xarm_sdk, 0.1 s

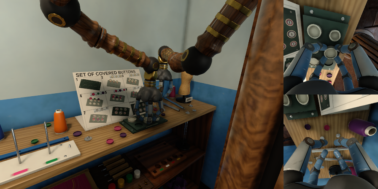R 702 -300 99, 0 0 -100, 75 -66 0, 36, tips 0 -28 179, 28 0 179, 0 28 179, -28 0 179. L 528 -101 39, 0 0 -100, -41 -91 0, 43, tips 0 31 179, 31 0 179, 0 -32 179, -31 0 179. Base. Camera -100 281 392, 84 -45 -29, -46 -89 4
right.set_servo_cartesian([702.0, -299.6, 99.1, 179.8, 0.0, 48.9])
right.set_gripper_position(158)
right.move_thumb(0.0, -27.9, 179.1)
right.move_index(28.1, -0.2, 178.9)
right.move_middle(0.0, 28.1, 178.8)
right.move_ring(-27.7, -0.1, 179.0)
left.set_servo_cartesian([527.6, -101.5, 38.8, 179.9, 0.0, -24.1])
left.set_gripper_position(188)
left.move_thumb(0.0, 31.0, 179.1)
left.move_index(31.3, 0.1, 179.4)
left.move_middle(0.3, -31.8, 178.8)
left.move_ring(-31.0, 0.1, 179.2)
base.move(0.0, 0.0, 0.0)

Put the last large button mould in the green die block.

right.set_gripper_position(160)
right.move_thumb(0.0, -28.3, 179.5)
right.move_index(28.5, -0.2, 179.0)
right.move_middle(0.0, 28.4, 178.9)
right.move_ring(-28.1, -0.1, 179.1)
left.set_servo_cartesian([527.1, -101.4, 35.2, 179.9, 0.0, -24.2])
left.set_gripper_position(124)
left.move_thumb(0.0, 28.1, 177.7)
left.move_index(25.4, -0.1, 177.1)
left.move_middle(0.1, -28.4, 177.5)
left.move_ring(-25.1, -0.1, 177.4)
base.move(-0.1, 0.1, 0.0)
